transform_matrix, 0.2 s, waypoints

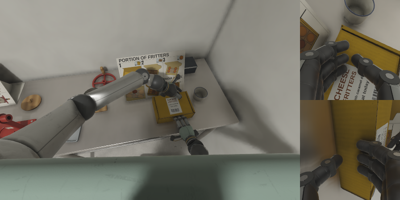R 406 -180 870, 84 21 -50, 48 12 87, 22, tips 0 -21 145, 23 19 147, 0 19 147, -23 18 146. L 559 -188 938, 18 -64 -75, -88 -44 17, 3, tips 0 11 145, 23 -10 146, 0 -9 146, -23 -11 147. Base. Camera 122 -4 1615, 51 -1 -86, -2 -100 0
right matrix: -0.238 0.482 0.843 0.406 0.971 0.118 0.206 -0.180 0.000 0.868 -0.496 0.870; gripper: 0.022; thumb: 0.000 -0.021 0.145; index: 0.023 0.019 0.147; middle: 0.000 0.019 0.147; ring: -0.023 0.018 0.146
left matrix: 0.442 -0.880 0.176 0.559 -0.625 -0.443 -0.643 -0.188 0.643 0.174 -0.746 0.938; gripper: 0.003; thumb: 0.000 0.011 0.145; index: 0.023 -0.010 0.146; middle: 0.000 -0.009 0.146; ring: -0.023 -0.011 0.147
base: 0.000 0.000 0.000

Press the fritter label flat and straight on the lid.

right matrix: -0.238 0.481 0.844 0.405 0.971 0.118 0.207 -0.180 0.000 0.869 -0.496 0.870; gripper: 0.023; index: 0.023 0.018 0.146; middle: 0.000 0.018 0.147; ring: -0.023 0.019 0.146
left matrix: 0.441 -0.879 0.180 0.561 -0.624 -0.445 -0.642 -0.190 0.645 0.171 -0.745 0.931; index: 0.023 -0.009 0.146; middle: 0.000 -0.010 0.146; ring: -0.023 -0.010 0.147
